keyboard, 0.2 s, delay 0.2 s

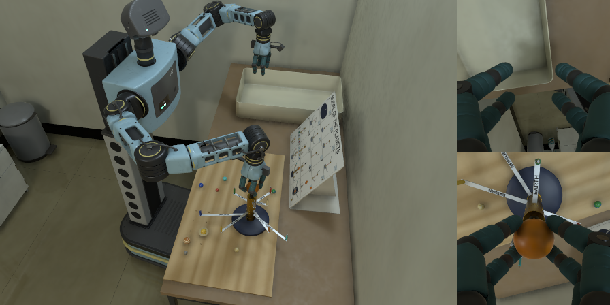R 78 975 798, 0 100 0, 51 0 86, 23, tips 19 -19 130, 19 20 131, -19 19 131, -19 -19 130. L 140 903 1416, 0 100 0, -34 0 -94, 43, tips 19 30 131, 19 -29 131, -19 -29 131, -19 29 131. Base. Camera 1175, 0 71 70, 100 0 0

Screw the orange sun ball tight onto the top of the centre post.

R> e22 x15
